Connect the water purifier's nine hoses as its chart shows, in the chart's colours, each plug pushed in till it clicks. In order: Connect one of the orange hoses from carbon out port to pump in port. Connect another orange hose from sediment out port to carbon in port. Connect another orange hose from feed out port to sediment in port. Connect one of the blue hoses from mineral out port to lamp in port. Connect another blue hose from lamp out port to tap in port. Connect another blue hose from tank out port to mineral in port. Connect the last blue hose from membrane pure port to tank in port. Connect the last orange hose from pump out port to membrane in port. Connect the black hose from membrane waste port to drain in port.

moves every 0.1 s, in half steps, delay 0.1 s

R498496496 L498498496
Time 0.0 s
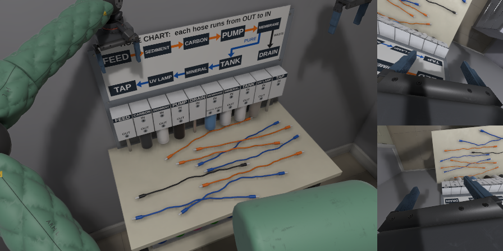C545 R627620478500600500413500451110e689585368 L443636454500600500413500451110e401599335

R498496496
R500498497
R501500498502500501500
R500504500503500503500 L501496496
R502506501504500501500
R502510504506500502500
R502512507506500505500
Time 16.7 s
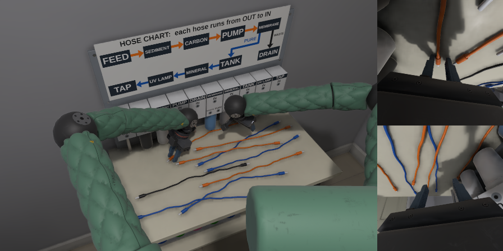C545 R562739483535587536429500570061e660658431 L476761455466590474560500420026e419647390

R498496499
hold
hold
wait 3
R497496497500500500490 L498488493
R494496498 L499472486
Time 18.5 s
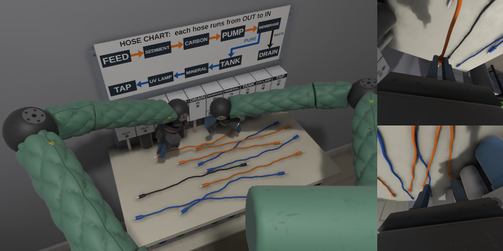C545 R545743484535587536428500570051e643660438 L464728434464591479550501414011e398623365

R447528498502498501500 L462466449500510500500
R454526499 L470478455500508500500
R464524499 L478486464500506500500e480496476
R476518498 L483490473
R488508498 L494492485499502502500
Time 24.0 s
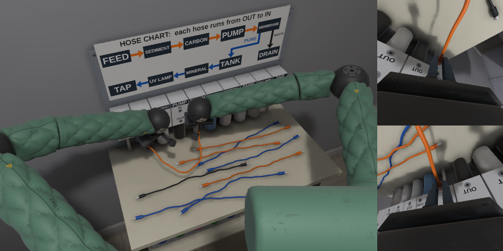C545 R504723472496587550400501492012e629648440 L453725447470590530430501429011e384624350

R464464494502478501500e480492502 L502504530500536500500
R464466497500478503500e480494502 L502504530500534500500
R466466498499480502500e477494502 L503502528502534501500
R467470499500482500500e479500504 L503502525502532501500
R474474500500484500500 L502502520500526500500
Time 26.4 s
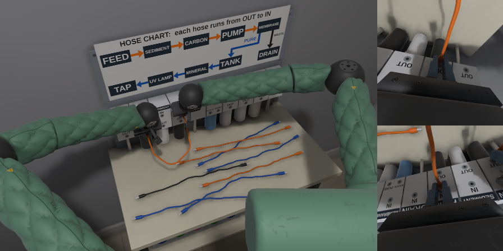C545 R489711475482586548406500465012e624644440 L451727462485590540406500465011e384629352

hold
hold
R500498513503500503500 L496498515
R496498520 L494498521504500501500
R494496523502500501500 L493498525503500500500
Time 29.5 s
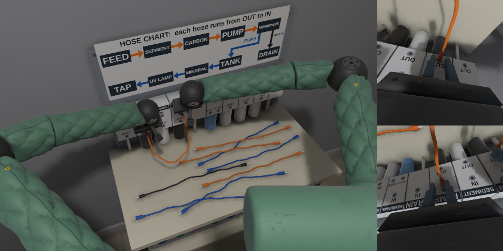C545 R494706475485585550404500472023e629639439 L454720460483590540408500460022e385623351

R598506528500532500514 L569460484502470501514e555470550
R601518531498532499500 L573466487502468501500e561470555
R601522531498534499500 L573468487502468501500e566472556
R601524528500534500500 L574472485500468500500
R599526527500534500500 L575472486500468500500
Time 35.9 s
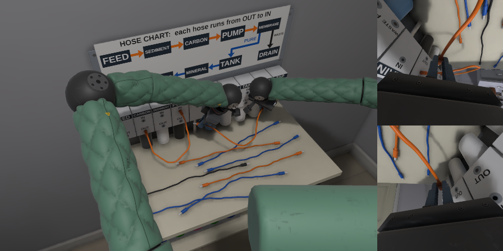C545 R576725497523586545419492558012e677652422 L507712462455586525472513405011e436610385

R401466461500472503500e453488526 L480454471503526500500
R400466458500474503500e450484527 L471458472504526498500
R402466456500474503500e447488527 L463462470504524498500
R400466455500474503500e445488527 L454466471503524497500
R402466456503474503500e442492527 L449472474503524497500
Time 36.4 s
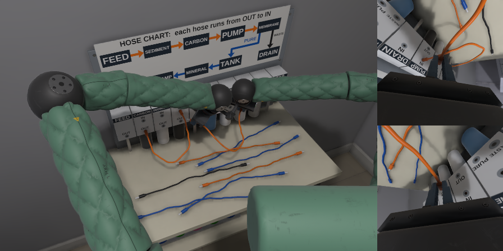C545 R549716486509586550407490535012e664647428 L499702455464585538449517415011e420603372

R402466456502474504500e440492526 L440476475503524500500
R404466456500476503500e439488525 L435478476503522500500
R404466456500476503500e437488524 L431480477503522497500
R400466455500474503500e431492524 L424484477503524497500
R400470455500474503500e431490521 L420488479503522497500
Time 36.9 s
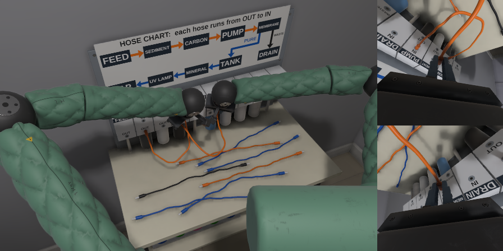C545 R522708474495586551401487511012e649642434 L481697449475584547432520430011e398604353

R399472457500474503500 L417490482503522497500
R397478458500474503500 L416496486504524495500e421544426
R396490460499474504500 L418504490504526495500e427548428
R394506466499472507500 L422514501504526495500e434556439
R399524475499472507500 L437526511505526494500e450556457
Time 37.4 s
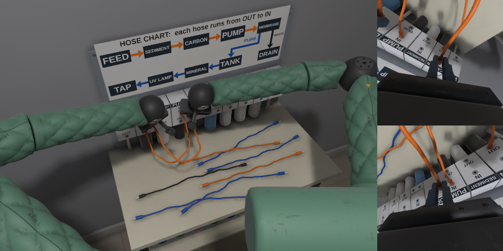C545 R493704464479585548402484487012e630640439 L458697446491584554418525448011e377615331

R412550488499474504500 L459538526505524494500e467554484
R429570499499478504500 L481542536504522495500
R448574507499482507500 L498544537502518494500
R466566511501488506500 L509538533502512494500
R478550508500492503500 L512526523503508497500
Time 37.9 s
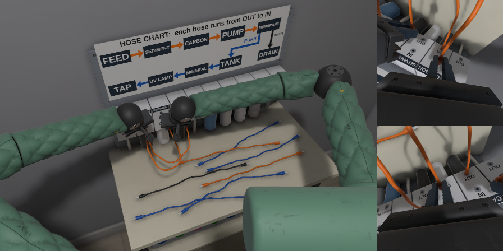C545 R474722464467585542407480469012e617652443 L452709455506582557412531465011e372626331

R486532504499494502500 L510514513501506498500
R494512501 L505506507
R501502498
hold
hold
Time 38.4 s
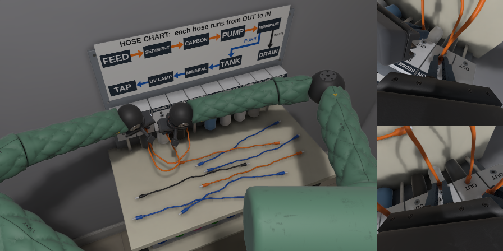C545 R472727464466585541408479466012e615656443 L453712457508582557411532467011e372628332

hold
hold
L504496498
R506498499 L507496498
hold
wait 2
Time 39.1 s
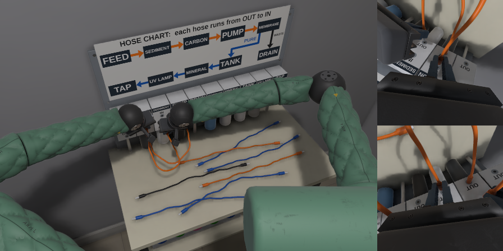C545 R472727465466585541408479466012e615656443 L453712457508582557411532467011e372628333

R499496502503500500500 L499494504500500503500
R498494506504500501500 L496492512
R497496510 L497494513e512498520
R497498513 L498498512
R497496513 L498496512
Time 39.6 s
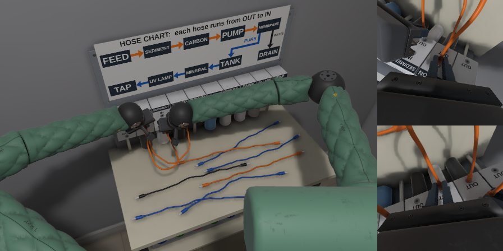C545 R471727467466584542408479466012e614656443 L452711460507582557411531467011e374627334

R498496509 L498498512
R499496507 L498496509
hold
hold
R498496512503502503500 L498498512504498501500
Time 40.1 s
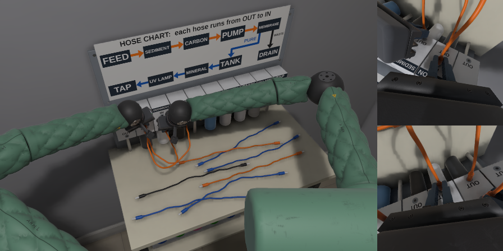C545 R471727468466584541408480466012e614656443 L452711461508582556411530467011e374627335

R496496517 L496498517
R494496521506502502500 L495498522
R494496521 L494498523504500501500
R494496523502500501500 L491498526502500501500
R491496526500498503500 L492498529
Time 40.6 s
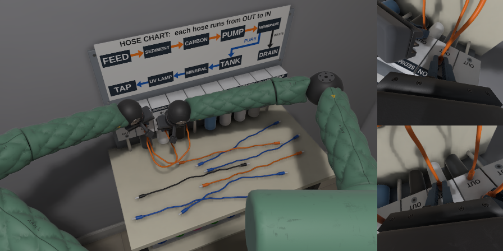C545 R470727469467584542408480467012e612657444 L451711462508583556411530467011e375627337

R492498529511500506500 L490500531512496504500
R490500528519504508500 L492502532521494506500e502504510
L493500528515496504500
R491496526503500503500 L494498523504500501500
L494498523503500500500
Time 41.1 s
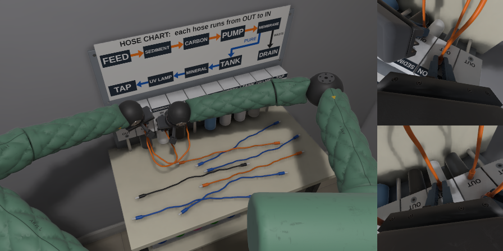C545 R470727470466583544408480467012e612657444 L451712464506581558411530467011e375627338

hold
hold
R492496522506500505500
R495496519 L495498522
R499496507503500503500 L500498510504500501500
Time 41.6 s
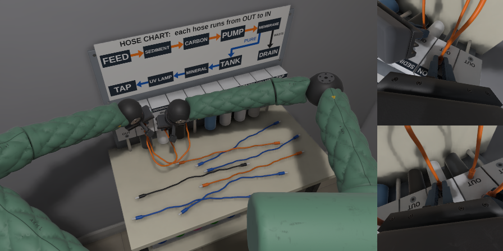C545 R470727470466584542408480467012e612657444 L451711464507582557411530467011e375627338

R504496495502500501500e503494500 L503496497503500500500
R505496494 L504496495
L504496495502500501500
R504494495500500500500
hold
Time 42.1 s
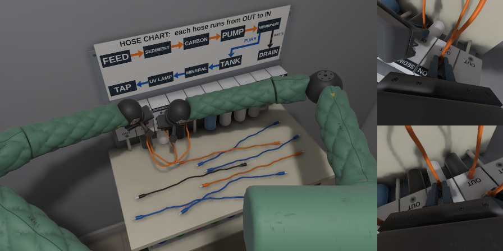C545 R470727470466584542408479466012e613656444 L451711464507582557411531467011e374626336

hold
R505496494500500500511 L504496495500502500511
hold
hold
hold
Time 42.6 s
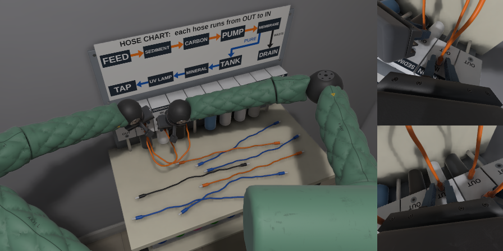C545 R470727470466584542408479466023e613655443 L451711463507582557411531468022e374626336

R503494500 L501496498
R508482493 L500484490500498500500
R514466486500504500500 L499470476502496501500
R524444483501512498500 L498464452500490503500
R533426488503520497500 L499468432498484506500e496480473
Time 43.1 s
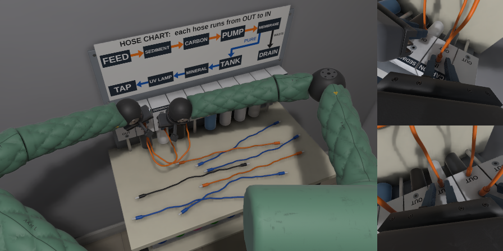C545 R473720468468584544407480470023e615651443 L450707458504582557412530464022e372624331

R542418496501528496500 L506482413497478507500e498482477
R554424503499532494514 L517496400495474506514e500486484
R567444506499536494500 L530510403495472506500e509484505
R577468506499536494500 L543524412494470508500e520486532
R585490507499536494500 L556534424494470508500e535486559
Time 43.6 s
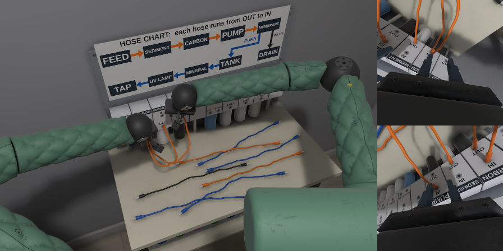C545 R489703468487585551401484500037e622640440 L456707432486584553422523442036e373618327

R590508503499538494500 L566540435495470506500e547488579
R594520504500538497500 L571544447495468503500e557492595
R598530500500538497500 L575550455495468503500e570500611
R600538501498538496500 L575554468495468503500e578510617
R600542501498536496500 L572558481495468503500e580522617
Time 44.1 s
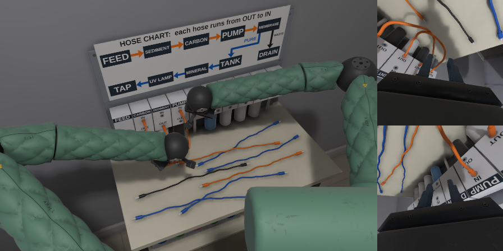C545 R514710469508585551407488535037e634641438 L474721419468585542441517421036e390616352

R598544502498538496500 L569562494496468502500e587532615
R596546503498538496500 L566564504496470502500
R596546503497538497500e542528493 L560566515496470502500
R593546503497536497500 L552564524496470502500
R593544503497538497500 L546562535494468501500
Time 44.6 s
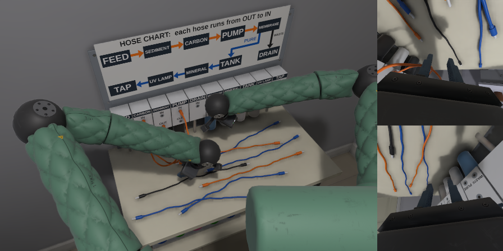C545 R541724471527586543425491565037e648647435 L492739422455585527467512406036e413626379

R593546503497538497500 L537558540494468501500
R591548505495536496500 L526552544494470501500
R587548504495536496500 L516542547494470501500
R588548502497538497500e540530486 L504530549496470499500
R590546503497536497500 L495522547496470499500
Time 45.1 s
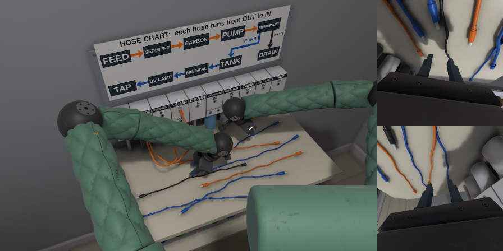C545 R567738473542587527453495588037e662656430 L498753435449586507497506400036e425640392

R588544502497536497500 L485510547496468499500e517532517
R590548503497538497500 L477502548494468498500
R578542502496532499500 L473494543496474499500
R564534500497526500500 L472492534496478499500
R547524499498520499500 L477490525498482499500
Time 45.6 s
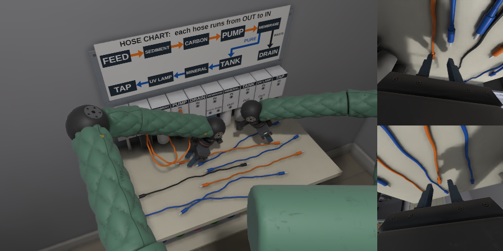C545 R590751474549587509482499598037e675663424 L493754448451586488524501403036e426645393

R533516501498514499500 L483492517500488500500
R514506499 L491494508500494500500
R504500498500502500500
hold
hold
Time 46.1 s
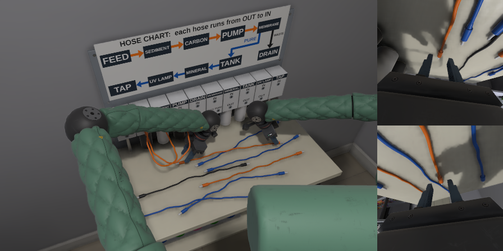C545 R594753474549587505489500599037e677665423 L491753451452586485530500405036e425646393

hold
hold
R498496496 L497498497
R494496495 L495498496
L495498496
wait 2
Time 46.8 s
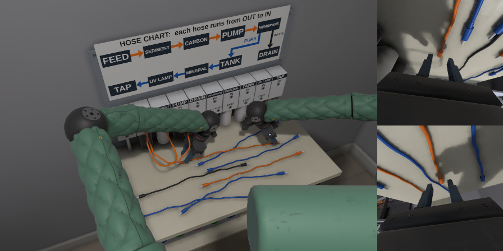C545 R593753474549587505489500599037e677665423 L490753450452586485530500405036e425646393

R515512504500504500487 L497502497500500500489
R528524510501508498500 L493506497
R522522508501506498500 L491510495
R507512503e489506507 L491510495
R498502506 L491508495e503518505
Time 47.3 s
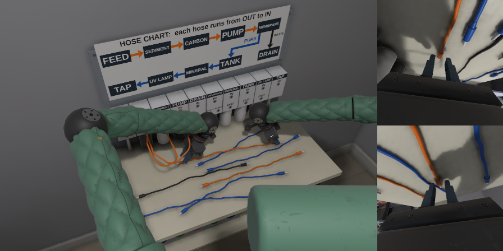C545 R598759476550586504493500600024e677666423 L489756450452586485530500405025e424648393

R495498509 L493508497500498500500e505516507
R498504506 L497512497e511514509
R500512500 L498522496
R500508500 L498514499
R498502499 L498506499
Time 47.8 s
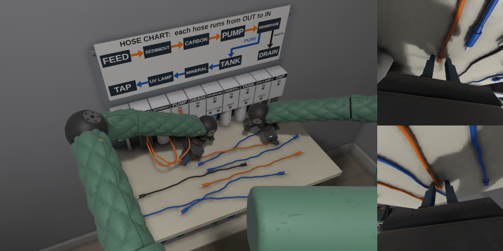C545 R597761478550586504493500600024e676667423 L488760450452586485531500405025e425650393

L500502497
hold
R497498497500500500477 L500498497501500498475
hold
hold
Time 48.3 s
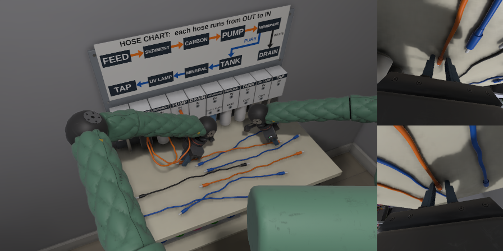C545 R597761477550586504493500600016e676667424 L488761450452587485531500405021e424650393

R498498499
hold
L498498499500500500500
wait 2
R502480501502498501500 L500484497500504500500
R503460505502494501500 L505470494500506500500
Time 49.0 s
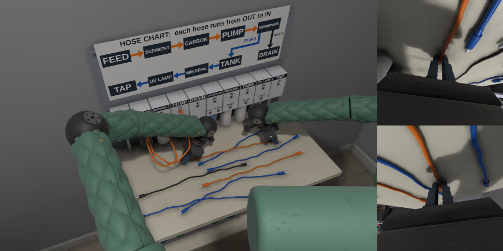C545 R597760478550587504492500600011e676666423 L488760450452586485530500404011e424649393

R506438515500488500500 L517466488500508500500
R507426523500482500500 L528470479500512500500
R502414532500476500500 L536472468500518500500
R492408535501470498500 L538470456500522500500
R470412530501466498500 L528464446500524500500
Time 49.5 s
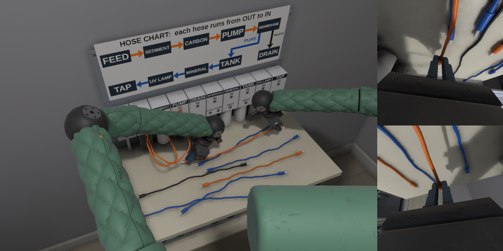C545 R598740486548587514473499596011e680658420 L496752443450586492516500401011e426643393

R448422517500464500500 L515456437500526500500
R428438500500464500500e458472523 L500448433498528499500
R415448490501464498500e453474526 L487442433498530499500
R407458481501464498500e449480528 L475440439500528500500
R401462476500464500500e446484528 L467438442500530500500
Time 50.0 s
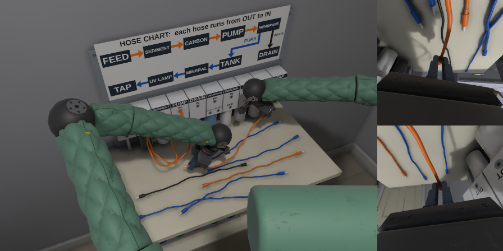C545 R578724486541586530442500581011e671649425 L495738426450587506489500401011e418630385

R399466472499466502500e440486529 L460442447500530500500
R400468471500466500500e438488529 L454446455500528500500
R399466472500466500500e439486528 L449448464499526502500
R400464471500466500500e435486527 L446450472499526502500
R400462471500466500500e434482524 L441456478500528500500
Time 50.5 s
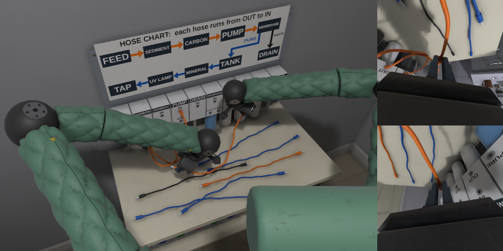C545 R551715479529586541419500558011e656644431 L483724415453586519462500407011e402619367

R400460471502468501500e437480521 L436460487500528500500
R399458472500466503500 L430464497500528500500
R403460473500466500500 L429470505500526500500e436502423
R402464475500466500500 L426478515500526500500e442506425
R399466475500466500500 L425482526500528500500
